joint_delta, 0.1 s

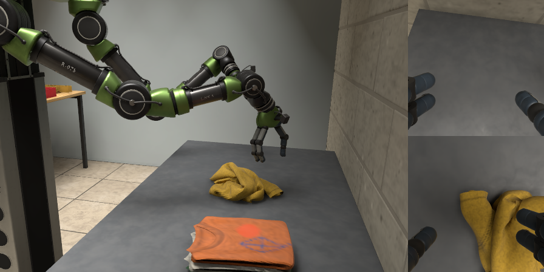R joints -22 52 51 8 -63 153, 770 54 934, 12 -13 -98, -71 -71 0, 79, tips 0 -49 146, 12 48 146, -12 48 147. L joints 24 32 99 54 -104 78, 697 360 1042, 64 0 -77, 0 -100 0, 80, tips 0 49 145, 12 -48 146, -12 -48 146. Torso joints 576. Base. Camera 771 -998 1268, -20 95 -26, 98 21 1

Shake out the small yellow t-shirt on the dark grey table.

R500500503500497500499t500500500i500499500m500500500 L501501501501498501499t500500500i500500500m500500500 T475
